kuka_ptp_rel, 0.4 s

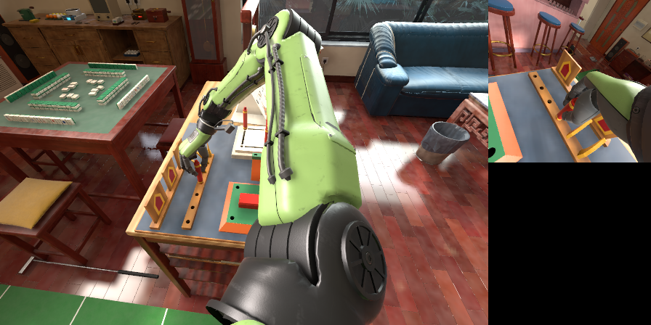R joints -50 119 84 44 78, 434 -409 92, -9 7 -99, 57 82 1, 12, tips 15 32 125, 24 58 126, 7 59 126, -10 40 62. Torso joints 688. Base. Head -62 46. Camera 72 -71 607, 34 -61 -72, -88 -48 -1

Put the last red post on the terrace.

PTP_REL {A1 1.33, A2 -1.10, A3 -8.82, A4 12.83, A5 3.97}
GRIP(0.0)
SET_ring({ring_x 0.0, ring_y 1.0, ring_z -0.5})
SET_torso({t1 -1.2})
